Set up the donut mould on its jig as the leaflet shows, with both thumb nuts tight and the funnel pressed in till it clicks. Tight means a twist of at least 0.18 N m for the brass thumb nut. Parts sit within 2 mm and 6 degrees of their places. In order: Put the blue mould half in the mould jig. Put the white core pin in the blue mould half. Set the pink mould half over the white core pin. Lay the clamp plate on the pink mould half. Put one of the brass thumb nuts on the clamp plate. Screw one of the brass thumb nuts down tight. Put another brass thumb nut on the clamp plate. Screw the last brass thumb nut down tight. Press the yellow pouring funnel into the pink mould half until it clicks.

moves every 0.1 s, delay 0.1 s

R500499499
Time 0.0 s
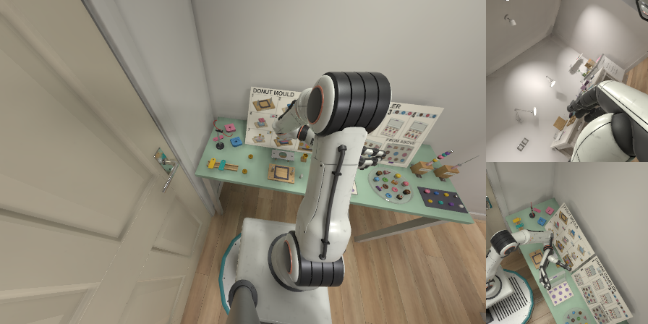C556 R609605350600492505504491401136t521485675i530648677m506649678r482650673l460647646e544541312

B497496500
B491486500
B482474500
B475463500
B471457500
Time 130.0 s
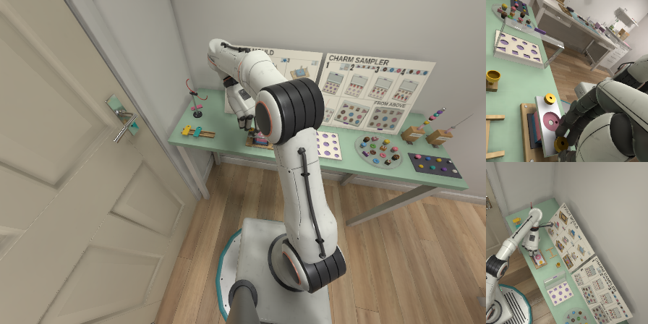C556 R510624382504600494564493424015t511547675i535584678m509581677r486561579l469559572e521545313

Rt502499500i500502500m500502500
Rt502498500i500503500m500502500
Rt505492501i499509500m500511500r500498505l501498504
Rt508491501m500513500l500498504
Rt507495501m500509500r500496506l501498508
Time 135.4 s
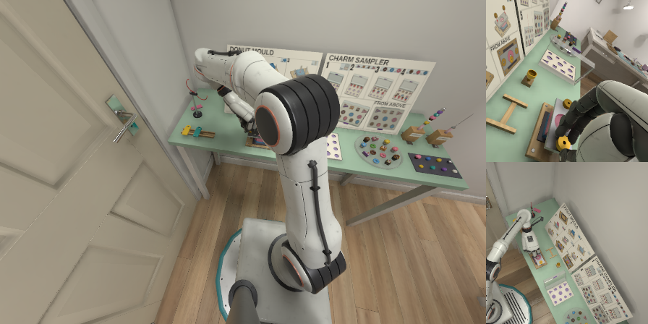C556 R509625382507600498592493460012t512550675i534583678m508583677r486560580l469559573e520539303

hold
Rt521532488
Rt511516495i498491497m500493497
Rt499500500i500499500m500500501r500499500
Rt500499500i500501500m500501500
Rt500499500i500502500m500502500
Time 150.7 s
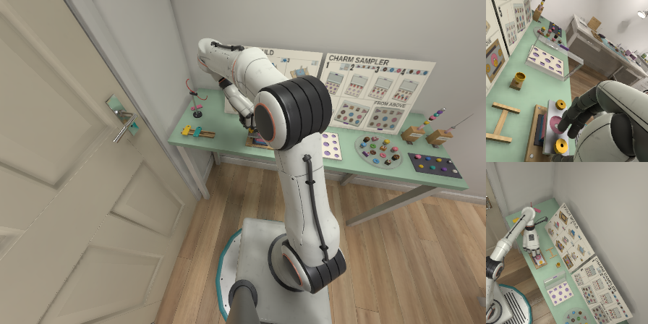C556 R511619384506600497586493450037t521537676i534596678m509596678r486557594l469556585e521541306

R526490512500485501500
R531493515501483501500
R533494517501482501500
R532493517501482501500
R532493516501481501500
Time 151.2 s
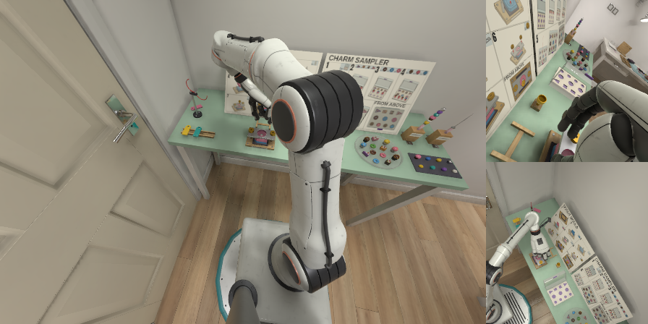C556 R527616393503600498598496480037t521537676i534596678m509595678r486557594l469556585e528535300

R533494516501481501500
R533494516502481501500
R533495516502481501500
R533498514502482501500
R533504510502483501500
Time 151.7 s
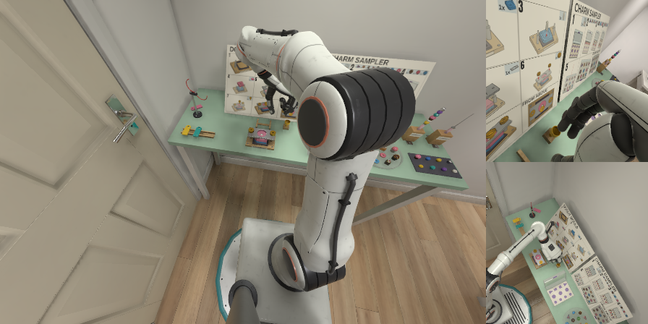C556 R544614402501600499599500516037t521537676i534596678m509595678r486557594l469556585e535531293

R529514502502486501500
R522522494502490500500
R513521492
R505514492501499500500
R502506495
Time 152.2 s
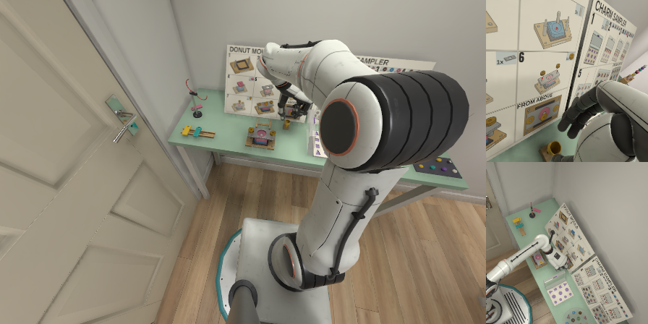C556 R554623401499600500595501531037t521537676i534596678m509595678r486557594l469556585e539529287

hold
hold
R500500499
hold
hold
R500503500
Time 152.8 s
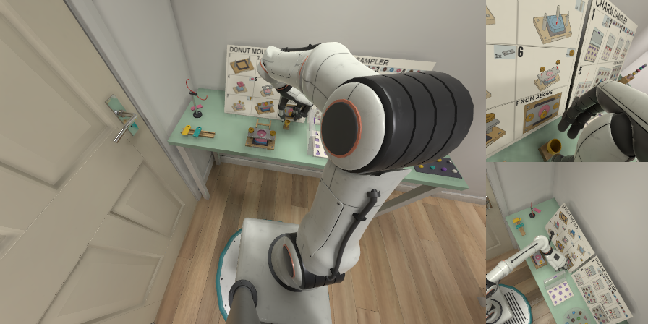C556 R554624400500600500595500531037t521537676i534596678m509595678r486557594l469556585e539528287

R500507501
R500511500
R500512500
R500510500
R500507500
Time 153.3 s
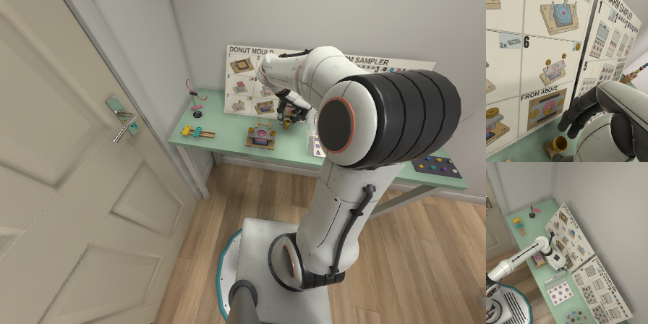C556 R554630401500600500595500531037t521537676i534596678m509595678r486557594l469556585e538529289

R500504499
hold
R501499499
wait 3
Rt500505500i500496500m500495500
hold
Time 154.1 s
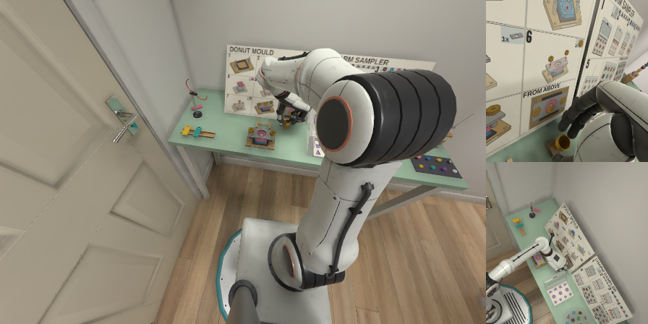C556 R554631401500600500595500531037t521537676i534596678m509595678r486557594l469556585e538529290

Rt500505500i500495500m500495500
Rt500504500i500495500m500495500
Rt500504500i500495500m500495500
Rt500504500i500495500m500495500
Rt500504500i500495500m500495500
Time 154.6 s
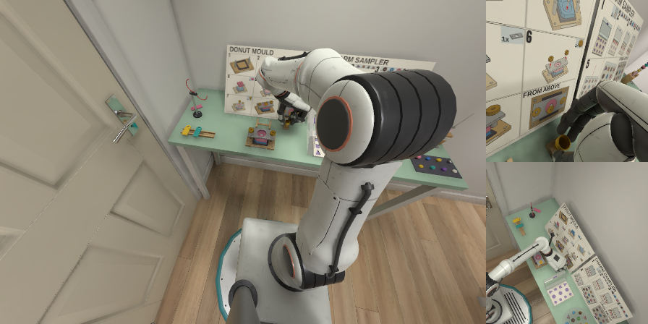C556 R554631401500600500595500531021t521545677i534587678m509587678r486557594l469556585e538529290

Rt500499500i500495500m500500499
Rt501512496i499495498m500494497r500500498l501500498
Rt503526491i498490496m499488495r500500496l501500496
Rt503529490i497489495m499487494r500500496
Rt502524492m499489495r500500496l501501496
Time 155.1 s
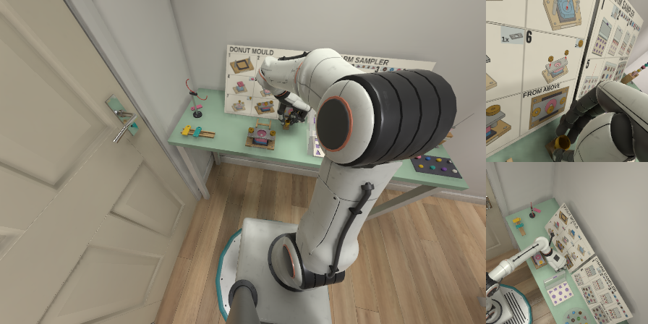C556 R554631401500600500595500531015t522548676i534585678m508584677r486557591l470556582e538529290

R500496499r500500496l501501496
R500491499i498487496r500501496
R500486499t502524492m500489496r500501496l500501497
R500483498500499499500t502525491m500489495r500501496l500501497
R495481494500496499500t502526491i497486495m500488495r500501496l500501497
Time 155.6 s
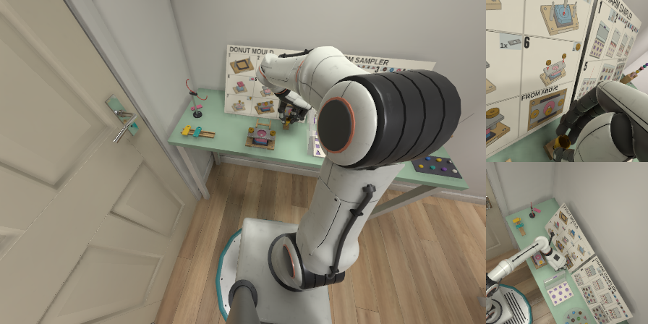C556 R554627401500600500595500531015t522548676i534585678m508584677r486558584l470558576e539529288

R486481488500490500500r499501497l500501497
R479485483500486500500t502526491i497485495r499502498
R475489480500484500500t502529489i497484494m500486493r499502498
R474491479500483501500t502532488i497482494m500485493l500501499
R474492479500482501500r500502499
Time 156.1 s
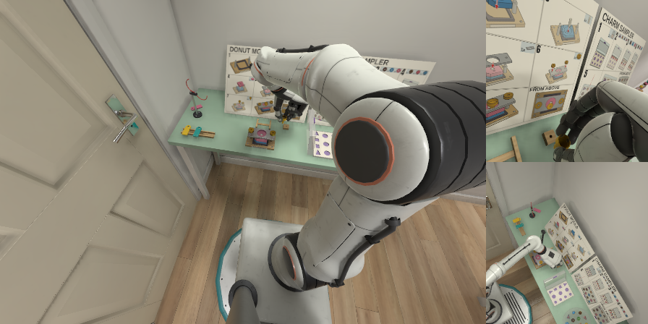C556 R544619393501600500585499552015t522548676i534585678m509583677r486560580l469559573e540525273

R475492479500482501500i497482493
R475492479500482501500
R475492479499483501500
R475492479499483500500
R475495480500483501500
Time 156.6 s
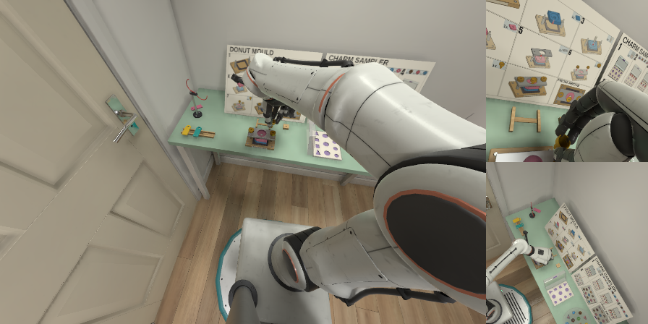C556 R529615382501600501563499578014t521548676i534584678m509583677r486561580l469560572e544524257

R477502482500484501500
R483508487499489501500
R492512493499495501500
R499510498
hold
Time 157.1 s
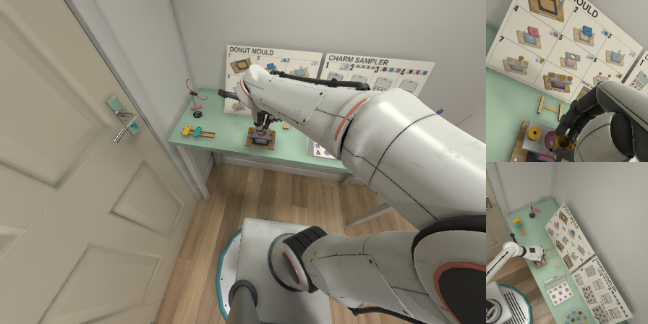C556 R520618375501600500546499589014t521548676i534584678m509583677r486561580l469560572e546525252

R501500500500500501500
hold
hold
hold
Rt504533487
R501500500
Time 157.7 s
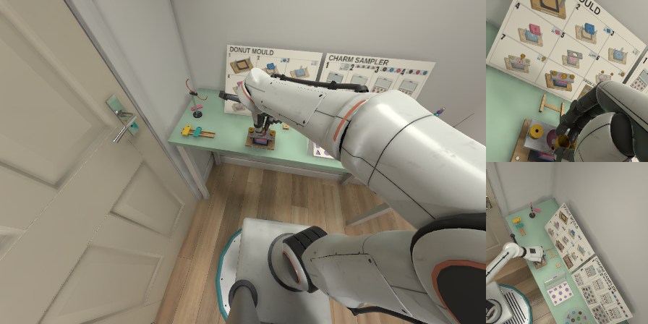C556 R520619376500600500546500589014t521548676i534584678m509583677r486561580l469560572e546525251

hold
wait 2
R502502500501500501500
R503504500502500502500
R502504500
R501502499
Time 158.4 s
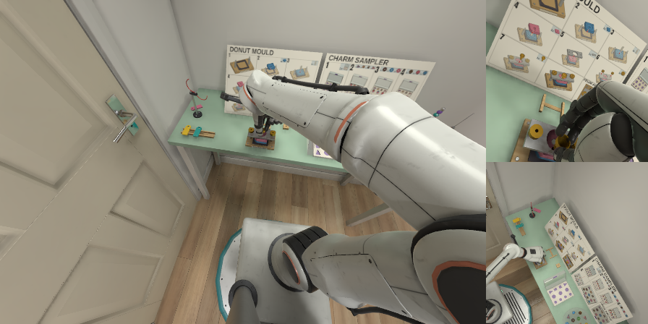C556 R521620376499600502546499589014t521548676i534584678m509583677r486561580l469560572e546525251

R500502499
R500502500
R501503500
R501503499
R501504499
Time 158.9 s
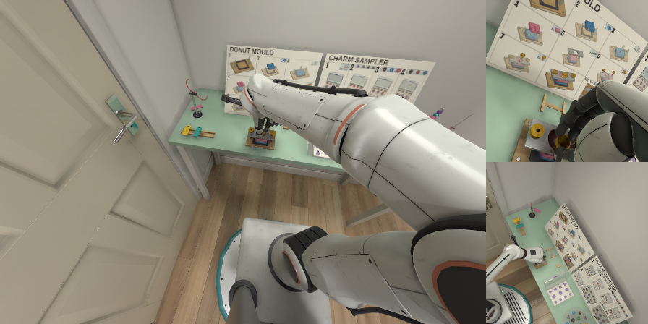C556 R521621376498600502546499589014t521548676i534584678m509583677r486561580l469560572e546525251

hold
R501505499
hold
hold
R501501499
R501497499
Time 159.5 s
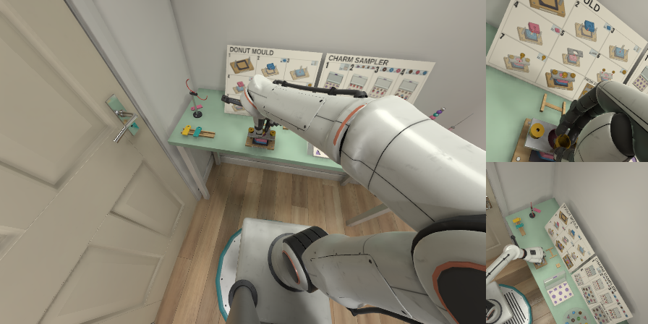C556 R521621376498600503546499589014t521548676i534584678m509583677r486561580l469560572e546525251

R501494500
R500492500
hold
hold
hold
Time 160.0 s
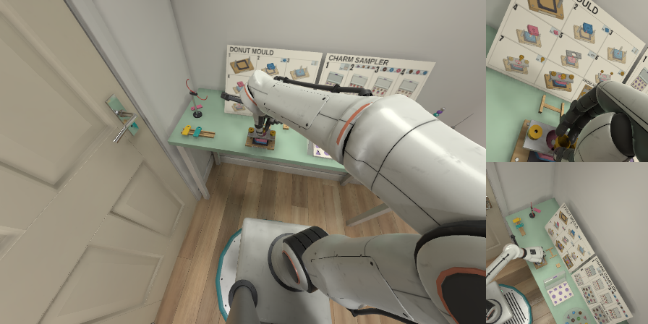C556 R521619376498600502546499589014t521548676i534584678m509583677r486561580l469560572e546525250

R501501500
R501502500
R501503500
R501504499
R501504499
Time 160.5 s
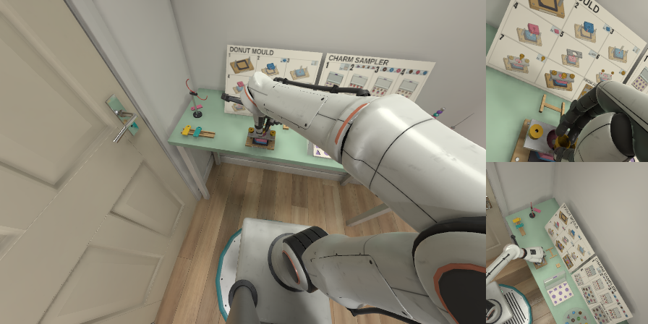C556 R521621376498600502546499589014t521548676i534584678m509583677r486561580l469560572e546525251

R500504500
R500503500
R501503499
R501502499
hold
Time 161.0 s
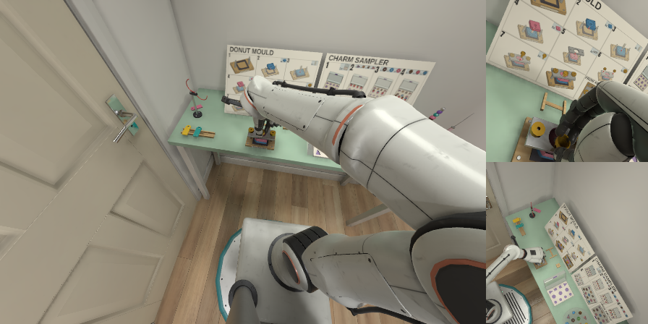C556 R521623376498600502546499589014t521548676i534584678m509583677r486561580l469560572e546525251

hold
R501501500
R501504500
R500506500
R500508500499500500500
R501510499
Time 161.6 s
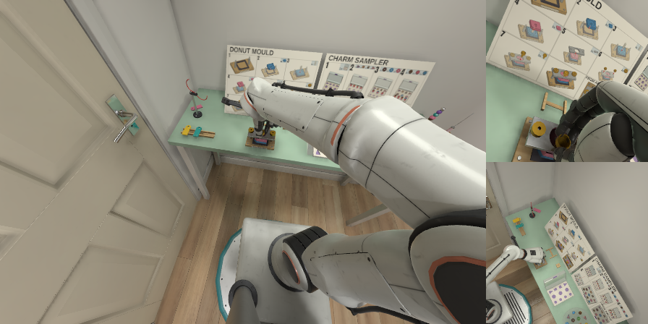C556 R521623376498600502546499589014t521548676i534584677m509583677r486561580l469560572e546525252

R501511499t504533487i496482493m499486494
R501511499i496484494m499485493
R501510499
R501506499
R501502499
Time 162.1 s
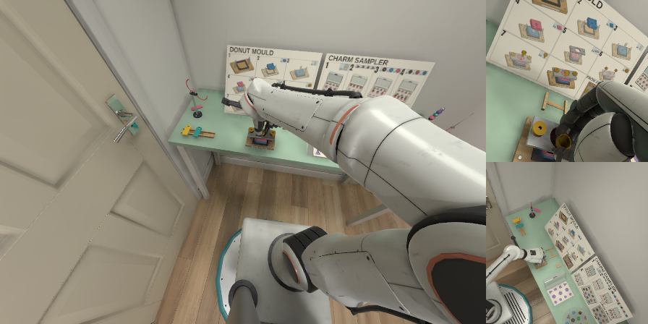C556 R521624376498600502545499589014t521548676i534585677m509583676r486561580l469560572e546525252

R501499499
R501497499
R501497500
R501497500
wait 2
Rt502517495i499491498m500492497
